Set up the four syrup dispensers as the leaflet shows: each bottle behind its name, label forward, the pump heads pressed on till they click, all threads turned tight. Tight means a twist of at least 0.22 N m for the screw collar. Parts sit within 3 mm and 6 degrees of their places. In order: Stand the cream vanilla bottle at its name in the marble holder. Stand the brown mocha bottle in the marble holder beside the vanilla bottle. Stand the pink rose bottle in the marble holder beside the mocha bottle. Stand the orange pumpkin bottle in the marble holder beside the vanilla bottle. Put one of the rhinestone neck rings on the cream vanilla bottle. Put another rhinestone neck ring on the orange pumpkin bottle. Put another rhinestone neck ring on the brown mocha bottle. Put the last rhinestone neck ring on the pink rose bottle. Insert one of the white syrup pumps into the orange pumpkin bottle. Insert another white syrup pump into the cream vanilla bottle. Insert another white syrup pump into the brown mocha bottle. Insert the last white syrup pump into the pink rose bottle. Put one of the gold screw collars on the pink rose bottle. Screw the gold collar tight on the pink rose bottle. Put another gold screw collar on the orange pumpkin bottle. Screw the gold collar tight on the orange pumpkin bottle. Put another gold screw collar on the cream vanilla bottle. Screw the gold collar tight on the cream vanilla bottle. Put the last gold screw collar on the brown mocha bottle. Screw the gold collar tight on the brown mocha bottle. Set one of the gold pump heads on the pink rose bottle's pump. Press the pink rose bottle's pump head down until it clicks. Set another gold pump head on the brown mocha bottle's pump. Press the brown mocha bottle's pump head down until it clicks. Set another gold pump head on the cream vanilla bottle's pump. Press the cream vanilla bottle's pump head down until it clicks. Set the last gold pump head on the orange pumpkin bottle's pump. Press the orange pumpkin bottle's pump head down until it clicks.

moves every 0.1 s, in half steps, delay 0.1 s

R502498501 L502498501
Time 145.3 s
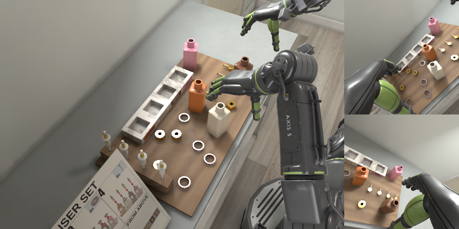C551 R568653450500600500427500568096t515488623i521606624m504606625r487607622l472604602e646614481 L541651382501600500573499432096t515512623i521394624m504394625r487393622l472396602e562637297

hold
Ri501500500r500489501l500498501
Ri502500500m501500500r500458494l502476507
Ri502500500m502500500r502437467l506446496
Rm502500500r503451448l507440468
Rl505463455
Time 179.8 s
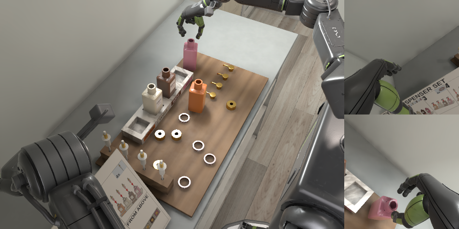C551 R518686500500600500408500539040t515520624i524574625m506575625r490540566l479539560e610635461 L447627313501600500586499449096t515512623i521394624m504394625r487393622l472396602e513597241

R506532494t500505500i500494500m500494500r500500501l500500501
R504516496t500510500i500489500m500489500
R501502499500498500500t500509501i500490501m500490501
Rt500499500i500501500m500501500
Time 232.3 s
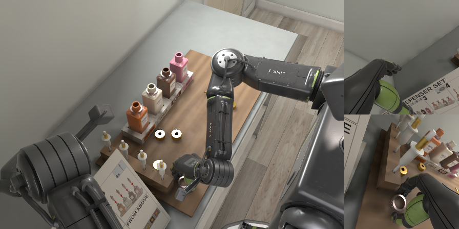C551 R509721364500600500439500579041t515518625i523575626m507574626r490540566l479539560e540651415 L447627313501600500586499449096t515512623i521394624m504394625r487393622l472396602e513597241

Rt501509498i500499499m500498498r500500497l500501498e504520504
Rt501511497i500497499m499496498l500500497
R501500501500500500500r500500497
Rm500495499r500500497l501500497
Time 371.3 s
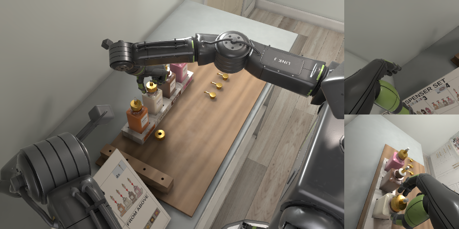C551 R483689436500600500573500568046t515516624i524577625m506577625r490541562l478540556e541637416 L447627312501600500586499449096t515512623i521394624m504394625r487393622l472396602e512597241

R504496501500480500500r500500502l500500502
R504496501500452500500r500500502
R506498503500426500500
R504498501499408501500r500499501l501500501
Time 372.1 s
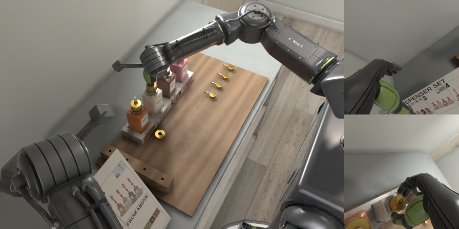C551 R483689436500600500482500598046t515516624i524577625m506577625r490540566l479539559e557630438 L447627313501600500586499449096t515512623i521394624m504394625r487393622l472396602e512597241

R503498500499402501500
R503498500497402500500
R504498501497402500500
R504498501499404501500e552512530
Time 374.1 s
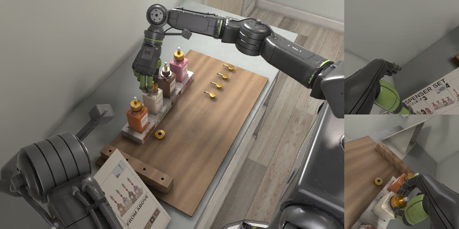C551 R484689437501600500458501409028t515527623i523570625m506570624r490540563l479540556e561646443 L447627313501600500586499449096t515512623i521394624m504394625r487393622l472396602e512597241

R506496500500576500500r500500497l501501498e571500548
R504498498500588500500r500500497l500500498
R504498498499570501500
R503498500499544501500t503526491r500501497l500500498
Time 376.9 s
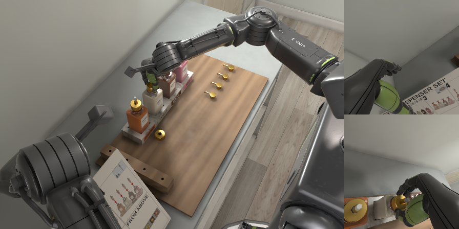C551 R483689436500600500460500592027t511527623i524568625m505569625r490543556l478542551e564638445 L447627312501600500586499449096t515512623i521394624m504394625r487393622l472396602e512597241

R504500501499510499500
R504498501500496500500
Rt509526491i498487496
hold
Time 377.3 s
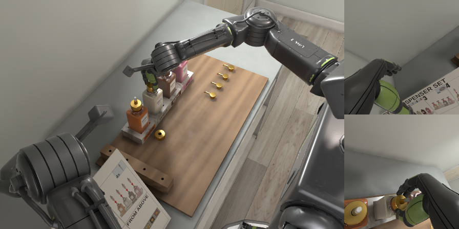C551 R483689436500600500462500592027t511527623i524567625m505569625r490543556l478542551e563638445 L447627313501600500586499449096t515512623i521394624m504394625r487393622l472396602e512597241

hold
hold
R501498501500508500500
R503498500500516500500
R504498501500518500500
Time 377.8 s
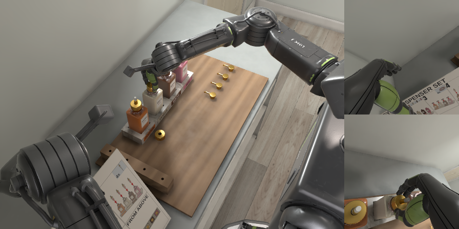C551 R483689436500600500463500593027t512526623i524567625m505569625r490543556l478542551e563638445 L447627313501600500586499449096t515512623i521394624m504394625r487393622l472396602e512597241

R504498501500516500500t510526491m500486494
R504498501500510500500
hold
hold
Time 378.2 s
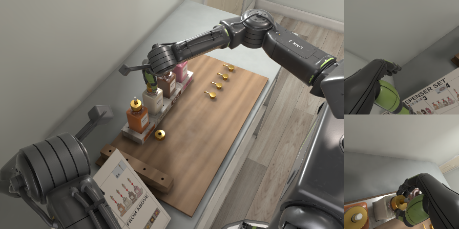C551 R483689436500600500472500596027t511527623i524567625m506569625r490543556l478542551e561638443 L447627312501600500586499449096t515512623i521394624m504394625r487393622l472396602e512597241

R504498501500484500500t509520494i498490497m500489496
R504498501500470500500t503507499i499497499m500496499
R504498501499478501500t499499500i500501500m500501500
Rt497497500i500503500m500504500
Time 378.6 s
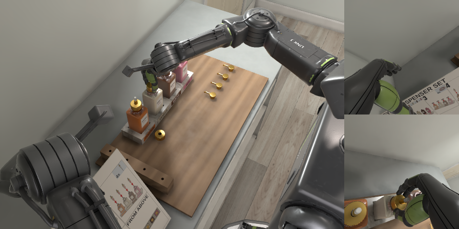C551 R483689436500600500461500592028t514526624i525568625m506569625r490543556l478542551e564638445 L447627313501600500586499449096t515512623i521394624m504394625r487393622l472396602e512597241

Rt498496499i500504500m500505500
R500496500t500491500i499508500m500509500r500498504l500499502
R501476501t502492500i499506500m500504500r500499503l501498505
R503450500501502501500t503496500r500498507l500499504e498472496
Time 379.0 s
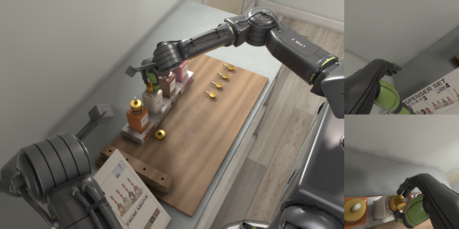C551 R483689436500600500458500591039t512520623i524574625m506576625r490543557l478541552e564638446 L447627313501600500586499449096t515512623i521394624m504394625r487393622l472396602e512597241

R506424497500510500500t502499500r500500504e490460488
R507412487500522500500t501498501i500503501m500503501r500500504l500500502e482454478
R513442457500538500500r500500502e464466463
R519484427500550500500i500502500m500502500r500500502l500500502e452470449
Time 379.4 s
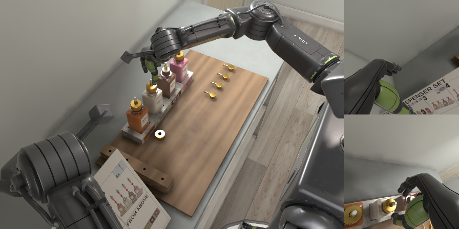C551 R483674435499600500466500594047t514515624i524578625m506578625r490541563l478540556e563630443 L447627313501600500586499449096t515512623i521394624m504394625r487393622l472396602e512597241

R522520413501548499500e449470441
R522544416501544499500r500499501l500500501e455474440
R521568432499544499500r500499501e456486442
R518582449499546499500r500499501e457502443
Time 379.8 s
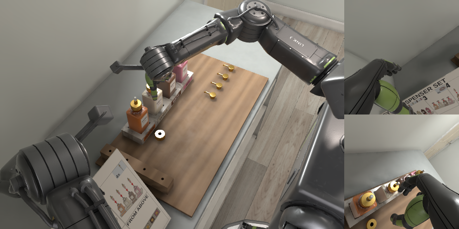C551 R487675420499600501497499600051t514514625i524580625m506580625r490541565l478540558e553624432 L447627312501600500586499449096t515512623i521394624m504394625r487393622l472396602e512597241

R512590470500544500500l501500501e461530454
R505598486500542500500
R504598496499540499500l501499501
R504590498500534500500
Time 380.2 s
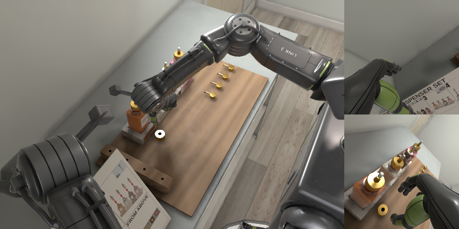C551 R489697410499600501535500594051t514514625i524580625m506580625r490540566l479540559e545630422 L447627312501600500586499449096t515512623i521394624m504394625r487393622l472396602e512597241

R504568501500526500500
R504542501500516500500
R503518500499508501500
hold
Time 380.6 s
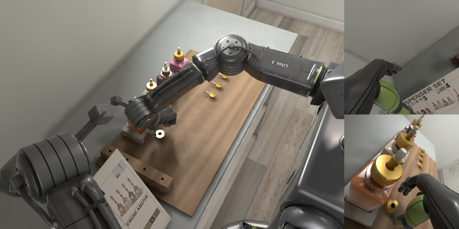C551 R489713410500600501553499585051t515514625i524580625m506580625r490540566l479539560e541642418 L447627313501600500586499449096t515512623i521394624m504394625r487393622l472396602e512597241

hold
hold
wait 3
R501498501
hold
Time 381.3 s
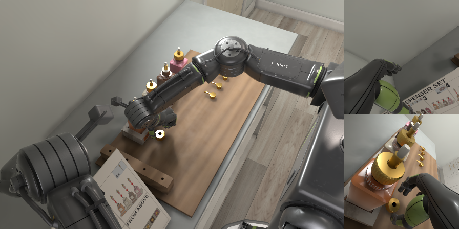C551 R489713410500600500554500584051t515514625i524580625m506580625r490540566l479539560e541643418 L447627313501600500586499449096t515512623i521394624m504394625r487393622l472396602e512597241

hold
hold
R503512500t501503500i500499500m500499500
R503528500t501509499i500496500m500496500r500500499l500500499
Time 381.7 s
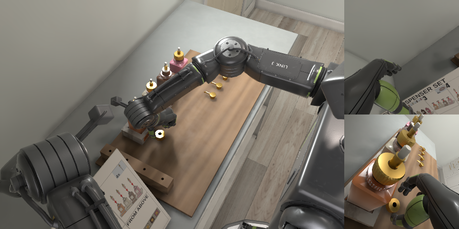C551 R489714410500600500554500584051t515514625i524580625m506580625r490540566l479539560e541643418 L447627313501600500586499449096t515512623i521394624m504394625r487393622l472396602e512597241

R503532500t500503499i500498500m500499500r500501500l500500499
R501526501t500508499i500495500m500496500r500501498l500500498e500526494
R501514501t500508500i500490500m500490500r500500501l500500501e498522496
Rt500509500i500488500m500488500
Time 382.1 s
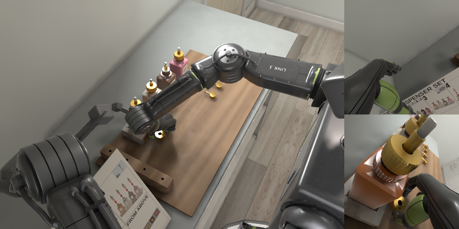C551 R489720410500600500554500584039t515522624i524575625m506576625r490541565l479539558e541648417 L447627313501600500586499449096t515512623i521394624m504394625r487393622l472396602e512597241

Rt500499500i500499500m500499500l500500501
R503496500t500506498i499500499m500499498r500500498l500500499
Rt501514497i499498499m500497498r500500497l501500497
Rt501515497i499494499m500494498r500500497
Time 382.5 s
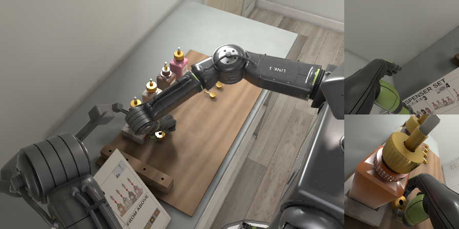C551 R489721410500600500554500584030t515525624i523570625m506571625r490540565l479539559e541649417 L447627313501600500586499449096t515512623i521394624m504394625r487393622l472396602e512597241

Rt501514497i499492498m500492498r500500497l501501497
R503494500i499491498m500490498r500500497
R503472500t500508498i500494498m500493498r500500497l500500498
R504444501t500509498i500494499r500500497l500500498
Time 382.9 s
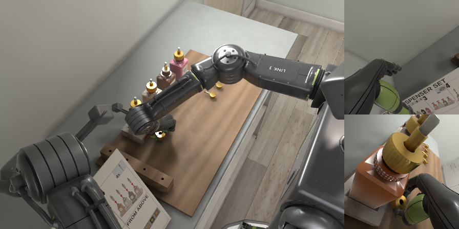C551 R489720410500600500554500584028t515527624i523569625m506571625r490540561l479540555e541648417 L447627313501600500586499449096t515512623i521394624m504394625r487393622l472396602e512597241

R504418501i500495499m500494498l500500498
R503400500m500495499r500501497l500501498e500434500
R503394500e501412490
R503394503501496499500t501511498l500501498e508400483
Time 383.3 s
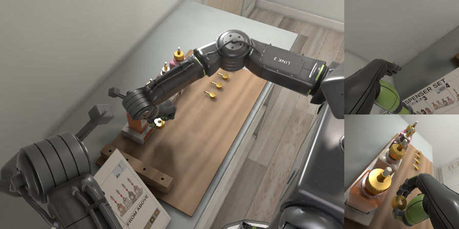C551 R489701410499600500554500584029t515526624i524569625m506571625r491541558l479540553e542638419 L447627313501600500586499449096t515512623i521394624m504394625r487393622l472396602e512597241

R505398513501476499500r499501499e521408498
R506408525500452500500l500501499e537420522
R509432537499432499500t501511497m500494498r499501499e551440545
R510456542500420500500t501513497i499494499m500493498r500501499e561456561
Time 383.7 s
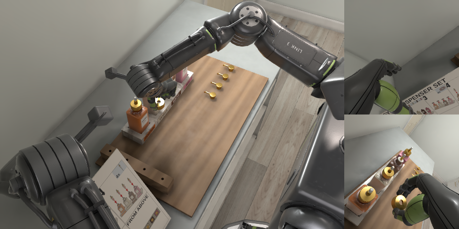C551 R489680413500600501531499595029t515526624i524569625m506571625r490542557l478541551e547618420 L447627312501600500586499449096t515512623i521394624m504394625r487393622l472396602e512597241

R508472544499414501500t501515496m499492498r500502499e568470567
R507482542499412501500t501516496i499493499e573494574
R507488542500412500500t501517495i499492498m500491497e577510576
R507492542500414500500e581514571
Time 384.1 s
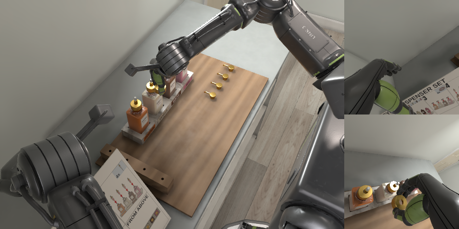C551 R490675423500600500466500594028t515527624i524569625m506571625r490543556l478542551e563611435 L447627313501600500586499449096t515512623i521394624m504394625r487393622l472396602e512597241

R507492542499414501500e584520566
R510492542499414501500e582528559
R508494541499416501500e573534548
R507494539499420501500e563536538
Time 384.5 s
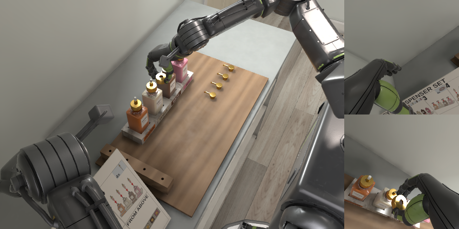C551 R492674432500600500415500553028t515527624i524568625m507570625r490543556l478542551e581615450 L447627313501600500586499449096t515512623i521394624m504394625r487393622l472396602e512597241

R507496539499424501500e543536527
R507494537499428501500
R505494535499430501500
R504494534499430501500e496552510
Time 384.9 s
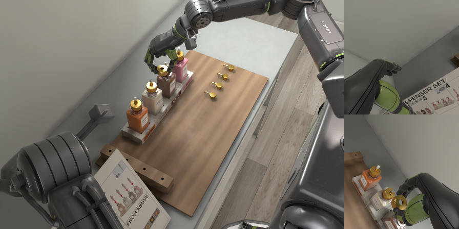C551 R493673440500600500400500499028t515527624i524568625m507570625r490543556l478542551e591623456 L447627313501600500586499449096t515512623i521394624m504394625r487393622l472396602e512597241

R507494534500428500500e479562505
R508496535501424501500e462556497
R507496539501420501500e442528483
R505496535500422500500
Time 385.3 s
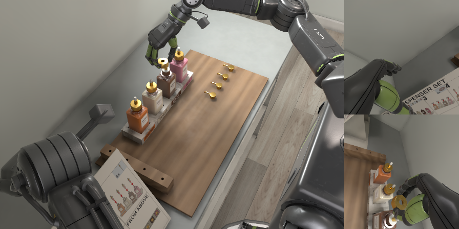C551 R494672448500600499415500447028t515527624i524568625m507570625r490543556l478542551e587635457 L447627313501600500586499449096t515512623i521394624m504394625r487393622l472396602e512597241

R504492531500430500500
R505494527501440501500
R505496518501458501500
R506496511503474500500
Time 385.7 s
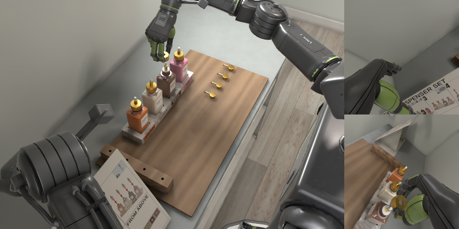C551 R494671455500600499451499413028t515527624i524568625m507570625r490543556l478542551e571636450 L447627313501600500586499449096t515512623i521394624m504394625r487393622l472396602e512597241

R506496505503488500500t502514497i499494499m499492498
Rt502511497i499495499m499493498
R503498500
hold
